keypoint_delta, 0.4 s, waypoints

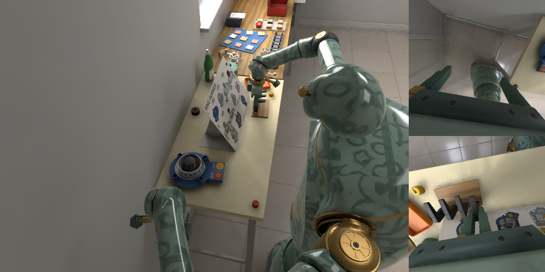R 175 1015 1132, -1 100 0, -19 -1 -98, 10. L -129 814 355, 0 100 0, 25 0 97, 110. Base. Camera 1102, -5 74 67, 100 7 0

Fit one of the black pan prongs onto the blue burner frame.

R495415487500500490502501509 L500500500 B500500500
